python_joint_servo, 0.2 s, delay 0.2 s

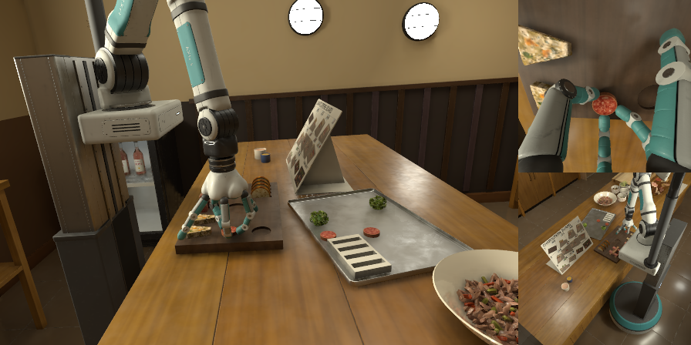R joints 42 38 129 -1 13 11, 342 -255 44, 0 0 -100, 61 -79 0, 35, tips 0 -26 144, 104 -34 136, 15 21 144, -15 20 144, -106 -34 135. Torso joints 878. Base. Camera 425 -957 402, 0 95 -30, 100 -2 -7
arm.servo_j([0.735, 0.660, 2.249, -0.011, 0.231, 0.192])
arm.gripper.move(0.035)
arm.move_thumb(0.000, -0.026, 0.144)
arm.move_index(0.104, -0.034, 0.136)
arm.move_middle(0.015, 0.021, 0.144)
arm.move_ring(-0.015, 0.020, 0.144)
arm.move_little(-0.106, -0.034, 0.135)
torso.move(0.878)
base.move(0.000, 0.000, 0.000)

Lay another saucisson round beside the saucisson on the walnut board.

arm.servo_j([0.669, 0.567, 2.192, -0.008, 0.381, 0.108])
arm.gripper.move(0.049)
arm.move_thumb(0.000, -0.032, 0.147)
arm.move_index(0.113, -0.037, 0.129)
arm.move_middle(0.019, 0.026, 0.148)
arm.move_ring(-0.019, 0.026, 0.148)
arm.move_little(-0.113, -0.037, 0.129)
base.move(0.000, 0.000, -0.001)
